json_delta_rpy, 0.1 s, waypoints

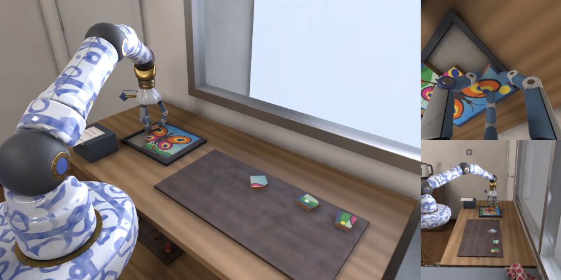R 564 357 41, 0 0 -100, 95 32 0, 38, tips 0 -28 147, 21 12 145, -24 14 147. Base. Camera -54 -512 576, 64 58 -51, 67 -74 -2

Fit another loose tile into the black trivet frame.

{"arm": {"position": {"x": 0.1, "y": 0.1, "z": -6.5}, "grip": 0.16, "thumb": {"thumb_x": 0.0, "thumb_y": 3.2, "thumb_z": -1.0}, "index": {"index_x": 0.3, "index_y": 0.1, "index_z": -0.1}, "middle": {"middle_x": 4.1, "middle_y": -3.5, "middle_z": -1.4}}}
